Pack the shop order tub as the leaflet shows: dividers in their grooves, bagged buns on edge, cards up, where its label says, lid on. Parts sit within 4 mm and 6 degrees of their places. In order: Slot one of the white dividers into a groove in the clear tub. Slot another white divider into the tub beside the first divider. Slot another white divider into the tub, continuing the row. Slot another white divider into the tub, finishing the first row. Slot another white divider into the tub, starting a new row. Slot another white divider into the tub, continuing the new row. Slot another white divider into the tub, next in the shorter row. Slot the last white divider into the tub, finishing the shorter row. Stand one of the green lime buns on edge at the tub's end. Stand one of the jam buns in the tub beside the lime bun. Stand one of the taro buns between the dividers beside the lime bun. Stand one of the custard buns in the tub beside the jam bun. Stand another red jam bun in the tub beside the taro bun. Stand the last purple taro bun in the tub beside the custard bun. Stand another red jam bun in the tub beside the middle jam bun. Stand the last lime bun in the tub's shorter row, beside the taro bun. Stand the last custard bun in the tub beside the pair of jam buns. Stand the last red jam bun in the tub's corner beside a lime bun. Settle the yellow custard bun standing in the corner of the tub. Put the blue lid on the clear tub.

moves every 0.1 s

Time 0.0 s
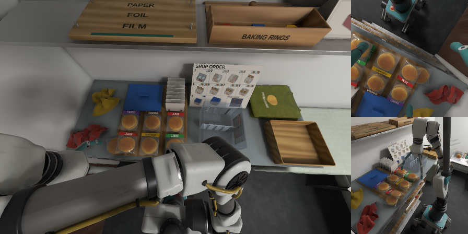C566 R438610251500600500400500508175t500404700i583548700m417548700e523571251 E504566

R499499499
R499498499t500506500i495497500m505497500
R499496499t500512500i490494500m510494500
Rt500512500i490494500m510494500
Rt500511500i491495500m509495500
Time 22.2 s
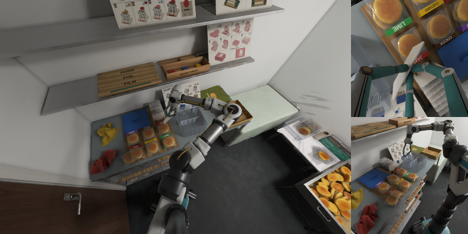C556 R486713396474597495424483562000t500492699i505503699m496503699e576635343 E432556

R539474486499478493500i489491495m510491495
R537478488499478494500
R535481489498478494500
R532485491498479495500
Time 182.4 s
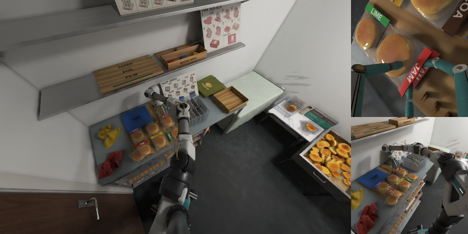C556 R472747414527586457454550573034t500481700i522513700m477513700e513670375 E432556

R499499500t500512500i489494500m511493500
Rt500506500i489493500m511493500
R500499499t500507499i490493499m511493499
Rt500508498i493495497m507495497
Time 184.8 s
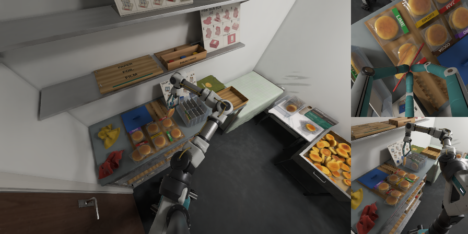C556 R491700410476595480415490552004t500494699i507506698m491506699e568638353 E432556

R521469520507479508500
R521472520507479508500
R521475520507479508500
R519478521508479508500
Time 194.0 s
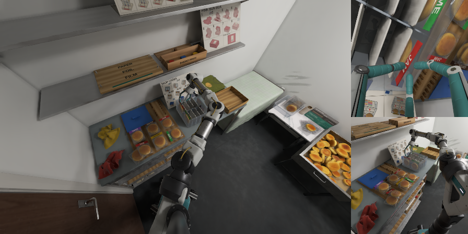C556 R515725440458590486416456468020t500484700i514508700m486508699e562648359 E432556

R494518494e494507504
R496513496
hold
R499501498
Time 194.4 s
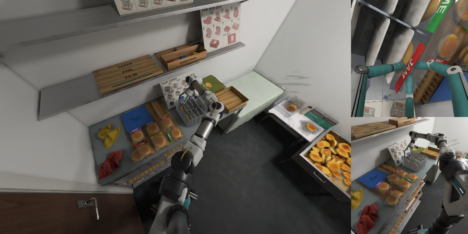C556 R514730440458590486416456468020t500484700i514508700m486508699e562649359 E432556

hold
hold
Rt500505500i496497500m504497500
hold
Rt500505500i495498500m504498500
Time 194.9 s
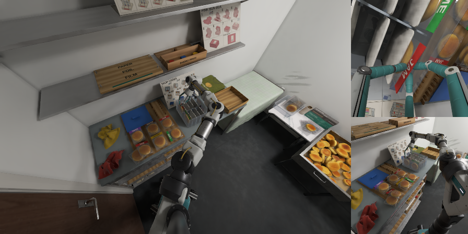C556 R514730440458590486416456468011t500488700i511506700m489506700e562649359 E432556

Rt500502499i497499499m502499499
Rt500503499i496498499m504498499
Rt500503499
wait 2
Rm502499499
hold
R500497498
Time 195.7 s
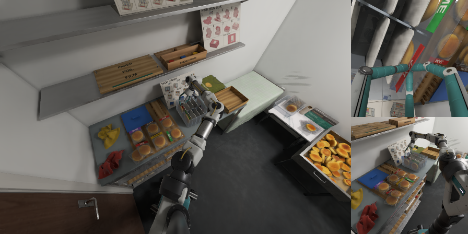C556 R514730440458590486416456468004t500491699i507504699m493504699e562649359 E432556

R500495498
R500492498
R500491497501499500500
R500491496501498500500i498499499
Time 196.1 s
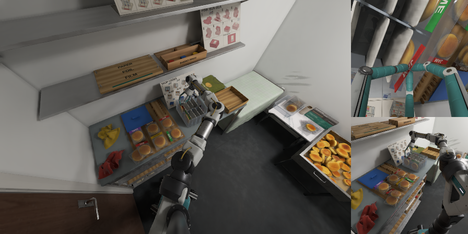C556 R514728440458590486416456467004t500491699i507504699m493504699e562649359 E432556

R500492495502496500500
R500494494502495501500
R501496494503494501500
R501497494502495501500
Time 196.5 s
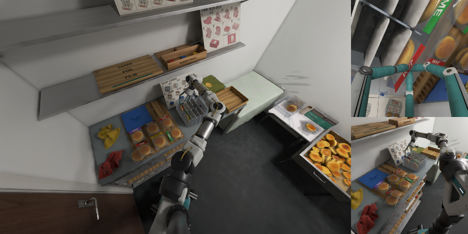C556 R514726438458590486419456462004t500491699i507505699m493504699e564648358 E432556

hold
hold
hold
hold
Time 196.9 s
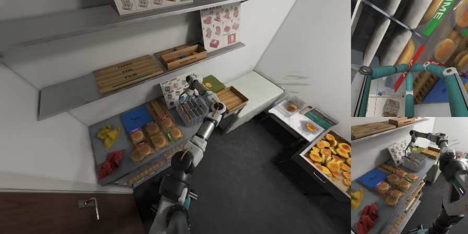C556 R514726438459590485420456459004t500491699i506505699m493504699e564648357 E432556

R500499498
R500500498
R500502498
R500503498
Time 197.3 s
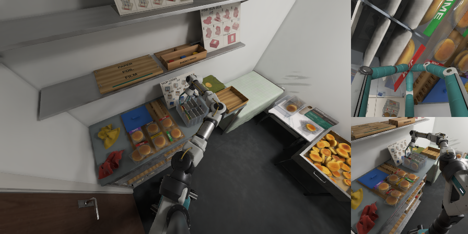C556 R514727438459590485420456459004t500491699i506505699m493504698e564648357 E432556

R500505498
R500505498
R500504498
R500502498
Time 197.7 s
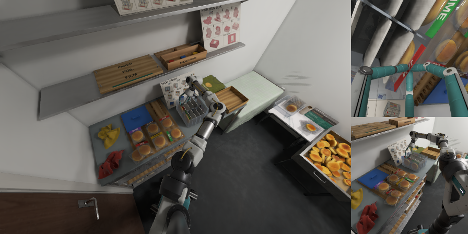C556 R514729438458590485420456459004t500491699i506505699m493504698e564649357 E432556

hold
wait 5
Ri499499500
R500497498t500499500i501500500m499500500
R500496498t500495501i505502501m495502501
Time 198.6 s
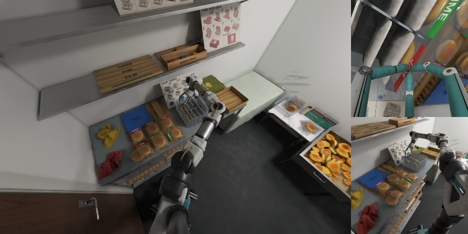C556 R514729438458590485420456459005t500490699i507505699m493504699e564649357 E432556

R501494498t500493501i507503501m493504501
R502490498i506503501
R503486499
R503483499
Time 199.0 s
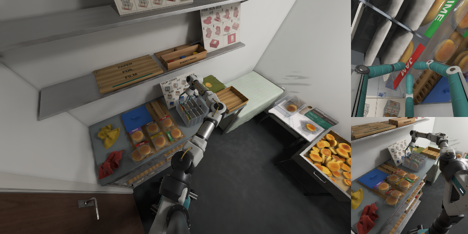C556 R515726438458590485420456459019t500484700i514508700m486508700e564648357 E432556

R503482500
R502486499
hold
hold
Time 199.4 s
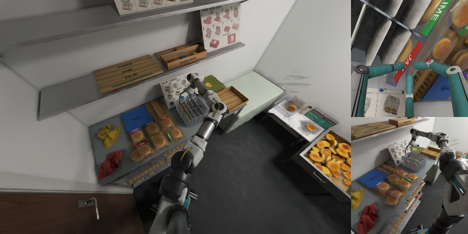C556 R516722438458590485420456459019t500484700i514508700m486508700e564648357 E432556

hold
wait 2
R498488496t500495500i505503500m496502500
R494478492499502499500t500489500i509505500m491505500
R484474480497506498500t500485500i513508500m487508500
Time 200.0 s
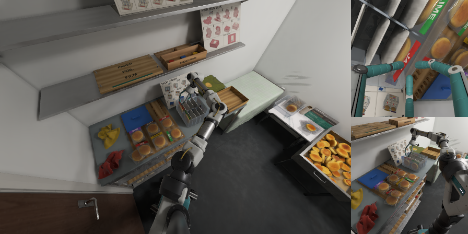C556 R515719437459590485420456460029t500478700i518510700m482510700e565647356 E432556

R473477467494510497500t500484500i515508500m485509500
R464483456491514495500t500484500i515509500m485509500
R458487450490516494500t500483500i515509500m485509500
R455491447489516494500t500483500i515509500m485509500
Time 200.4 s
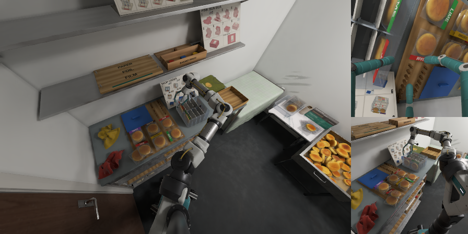C556 R506714427461591484414458473067t500460700i534520700m466520700e570643351 E432556

R454492447489517494500t500483500i515509500m485509500
R454492447489517494500t500484500i515509500m485509500
R455492447489517494500t500483500i515509500m485508500
R455493447489517494500t500483499i515508499m485508499
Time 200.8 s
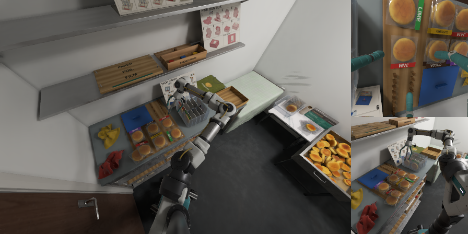C556 R491711410464591480407463496112t500437700i554532700m446532700e572639349 E432556

R455493447489517493500t500483499i515508499m485508499e494498505
R454494448490517493500t500484500i515508500m485509500
R452494449490517492500t500488500i511507500m489507500
R451497451490518491500
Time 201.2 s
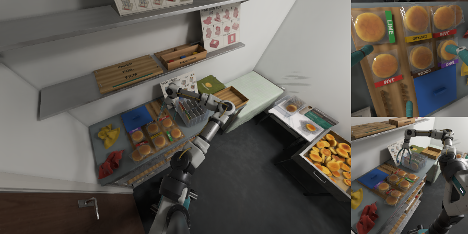C556 R473709390468592476406473522162t500412700i576544700m424544700e570638351 E432556

R449500453490518489500i502501500m498501500
R446503457490518488500
R445507462490518486500
R444511469491518485500
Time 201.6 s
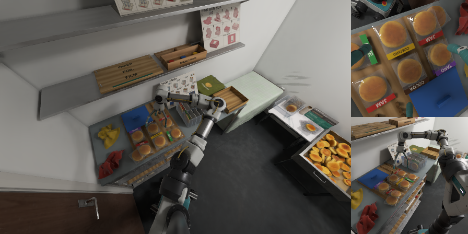C556 R456710375476593471410490543166t500411699i578545700m422545699e558641361 E432556

R444514474491517484500
R444518480492517482500
R445521485493516481500
R445525492495515480500e416548520
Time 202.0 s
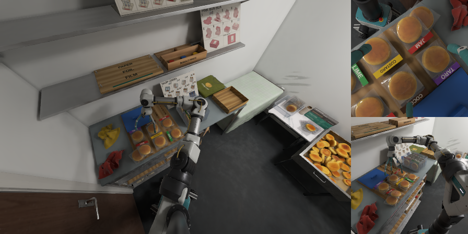C556 R438716368489593465421514560166t500411699i578545700m422545699e535656373 E432556

R446527497496514479500e415546511
R446530503497512479500e411540503
R448533507497512478500e408535495
R450535511498510478500e408523488
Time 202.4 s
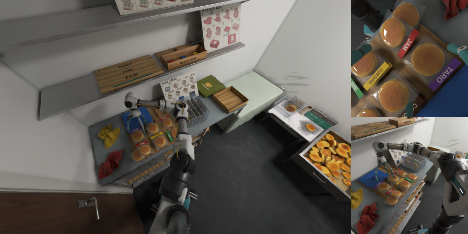C556 R420727369507591460438535570166t500411699i578545700m422545699e504670375 E432556

R454535513499509479500e411510483
R462529512500507482500e421498481
R472522511501505487500e436492482
R484512507501503493500
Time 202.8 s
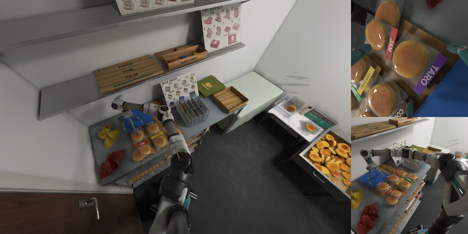C556 R408738373524587456454550574166t500411699i578545700m422545699e477672369 E432556

hold
hold
R502499500501500500500
hold
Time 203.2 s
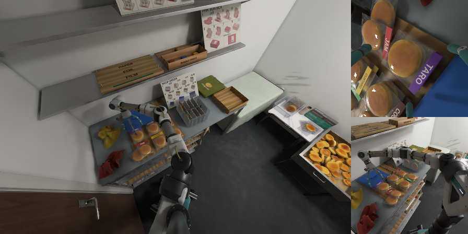C556 R406739374525586456456551574166t500411699i578545700m422545699e473671368 E432556

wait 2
R501498498
hold
R502498498
hold
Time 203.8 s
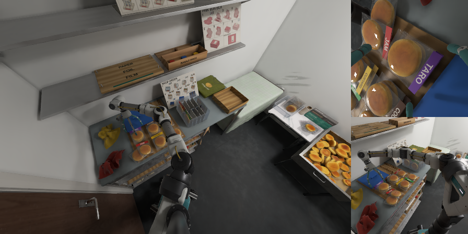C556 R406739374526586456457551575166t500411699i578545700m422545699e473671368 E432556

hold
hold
hold
R501512500t500506500i496498500m505497500
R502525500501501500500t500511500i491495500m510494500
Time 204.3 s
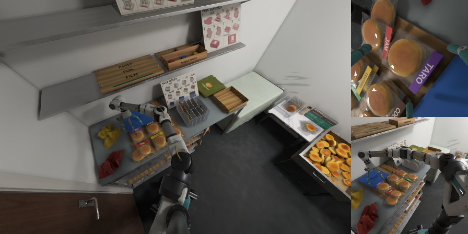C556 R407740374525586456457551575163t500412699i577544700m424544700e473671368 E432556

R501529500t500512500i490494500m510494500
R500523500t500512500i491495500m510494500
R500514500t500512500i490495500m510494500
R500507499t500512500i490494500m510494500
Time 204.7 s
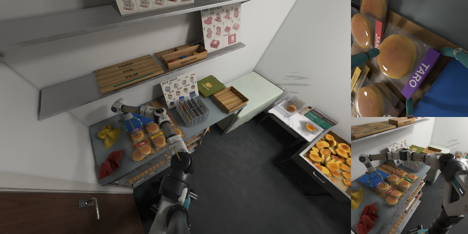C556 R407749375525586457457550575131t500429700i564537700m438536700e472675367 E432556

R500502500t500512500i490494500m510494500
R500498500t500512500i490494500m510494500
R500495500t500512500i490494500m510494500
R500494500t500512500i490494500m510494500
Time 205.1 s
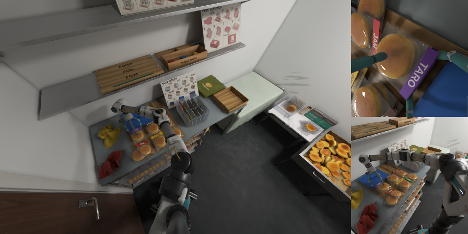C556 R406749375525587457457550575100t500445700i550529700m451528699e471675367 E432556

R501494500t500512500i490494500m510494500
R501494500t500512500i490494500m510494500
R500494499t500512500i490494500m510494500
R500495499t500512500i490494500m510494500
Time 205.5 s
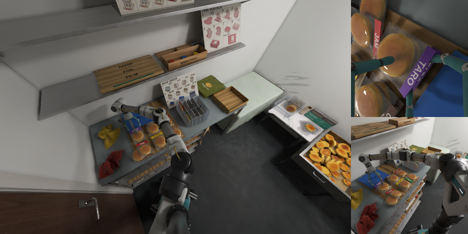C556 R406748376525587457457550575070t500461700i538522700m463521700e471675367 E432556

R500496499t500512500i489494500m510494500
R500497500t500512500i489494500m511494500
R500498500t500512500i489494500m511494500
R500499500t500512500i489493500m511494500
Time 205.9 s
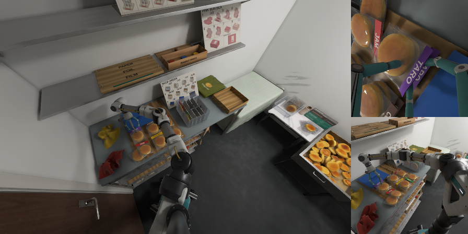C556 R406747376525587457457550575040t500477700i525515700m476514700e471674367 E432556

R500500500t500513500i489493500m511494500
Rt500507500i489493500m511493500
Rt500507499i489493499m511493499
Rt500507498i494496498m505496498
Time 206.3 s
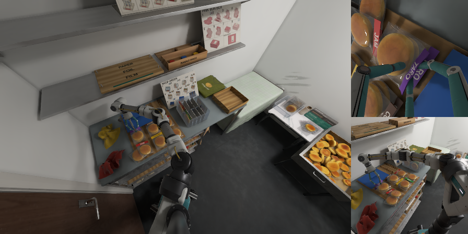C556 R406748377525587457457550575019t500484701i514509701m487508701e470674366 E432556

Rt500510497i493495497m506496497
R501497498t500510497m506496497
R502490496
R504480493i495497498
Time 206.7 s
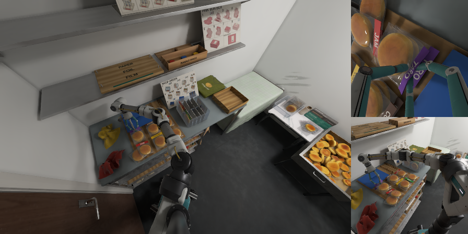C556 R406747377525587457457550575010t500491699i511507699m490507699e470674367 E432556

R507469488502500502500
R511461482504500504500
R516457473508500507500e546483519
R521456466511499510500e555481519
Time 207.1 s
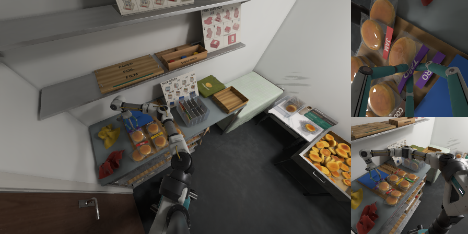C556 R408738373523589460456546577009t500491699i510507699m490506699e481670371 E432556

R525457460514499512500
R528458457516498513500
R532457459516497514500i498498499
R536455466515494514500
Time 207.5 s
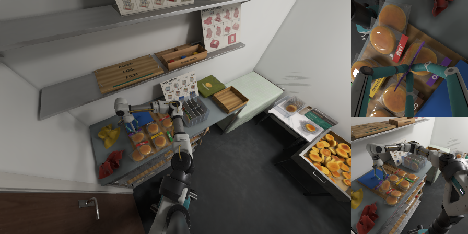C556 R415724362510597477449525582005t500493698i508506698m491506698e501664376 E432556

R542455480512489512500
R546455494509485509500t500503500
R549459509506482506500
R549461520503480504500
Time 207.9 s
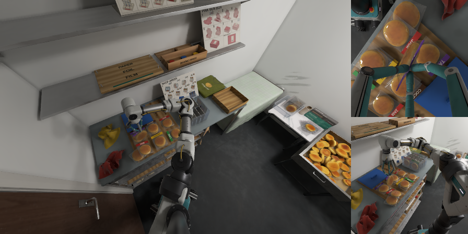C556 R430708358497600493434504575003t500494699i508505698m493505698e519657376 E432556

R550464526502479502500t500503499i498498500m502498500
R550465528502478501500
R551467529502478501500
R552469529502478501500t500504499i498497499m502498499
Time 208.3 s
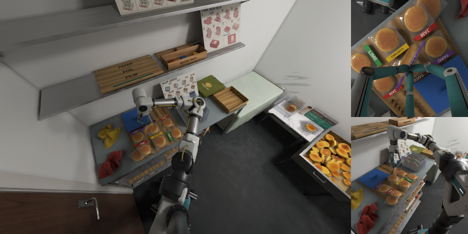C556 R446696367496600495417500556003t500494699i506506698m493505698e536653372 E432556

R553472529502479501500
R554475529502479501500
R556478529502479500500e543497480
R557482529502479500500e541495478
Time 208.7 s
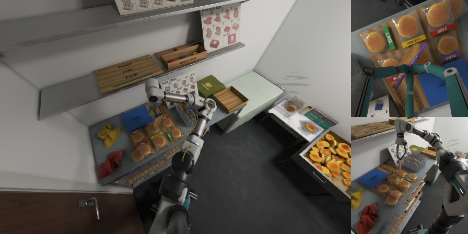C556 R465688378495600496406497534003t500494699i507506698m493505698e552650366 E432556

R558485529502479500500e543489474
R559488528502480500500e544478469
R560491528502481499500e545470464
R560493527502481499500e540463462
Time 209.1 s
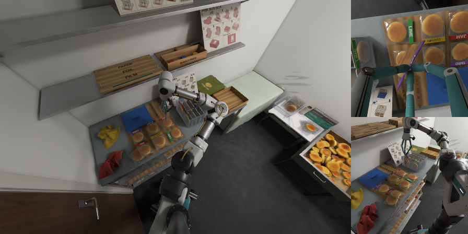C556 R485684388496600496401496511003t500493699i507505698m494505698e566644356 E432556

R560496527502481499500e536459459
R560498526502482499500e530456458
R561500526503482499500e523463463
R561501527503482499500t500504499i498498499m500497500
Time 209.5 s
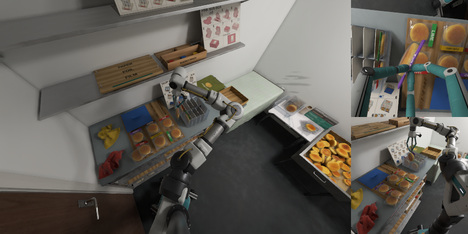C556 R505683398497600497401497489003t500493699i507506698m495506698e577630342 E432556

R560502527502482499500
R559503526502483498500
R555503524502484498500t500504499m499497500
R548502521502486498500t500503499i500497500m499498500
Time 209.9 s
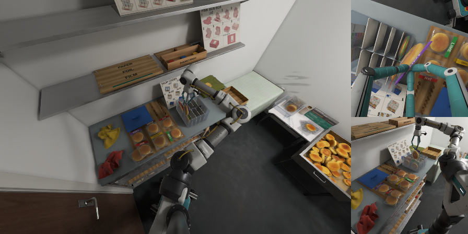C556 R525685407499600499405498469003t500493700i507506698m494506699e582629335 E432556

R539501517501489499500m499498500
R529500512501491499500t500503499i501498500
R517500507m499498500
hold
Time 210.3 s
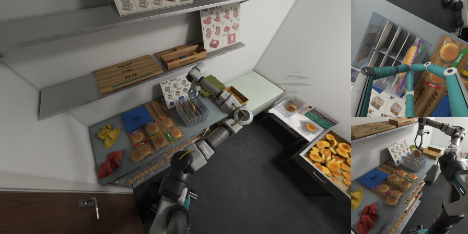C556 R537686412499600500409499458004t500493700i508506699m493505699e583630333 E432556

hold
hold
hold
hold
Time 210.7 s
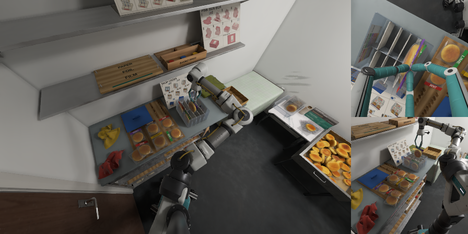C556 R538686412500600500409500458004t500493700i508506699m493505699e584630333 E432556

Ri500498500m499500500
R498499499
R497499499t500502499
hold
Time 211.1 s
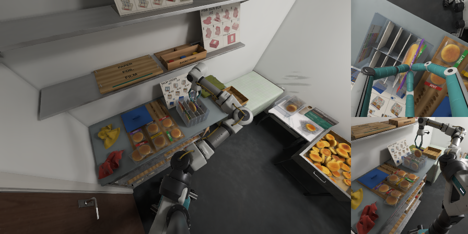C556 R537686413500600500409500458005t500493700i508506699m493506699e583630333 E432556

hold
hold
Ri499498500m500499500
Rt500503499
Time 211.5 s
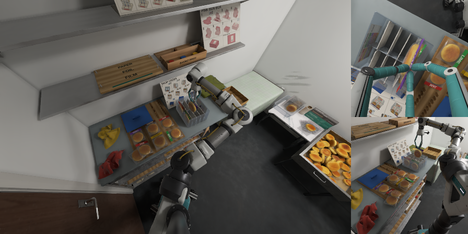C556 R537686413500600500409500458005t500493700i508506699m493506699e583630333 E432556

hold
R500500498
R502503497500501500500
R503506497500503500500
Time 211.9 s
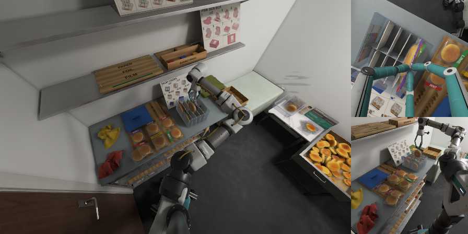C556 R537686412500600500409500458005t500493700i508506700m493505699e584630333 E432556

R503507496m499499500
R503507496500503499500
R503507496500503499500i500499499
R503511496
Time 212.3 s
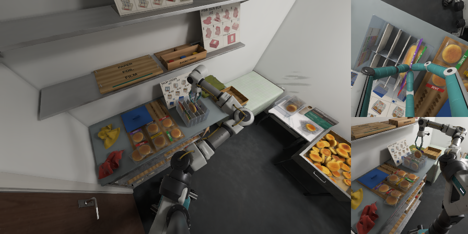C556 R539689411501600500408500461005t500493699i509506700m493505699e585630332 E432556

R501518497500502500500
R500529498
R499539499t500504499i498497499m501498499
R499547500
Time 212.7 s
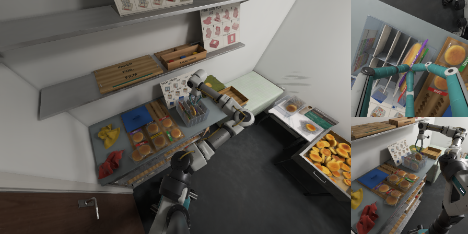C556 R539698411501600499407500463005t500493699i508507699m492506699e586632331 E432556

R499550500
R498551502e499514507
R496549504e497515510
R496545504t500503499i500497500m500498500
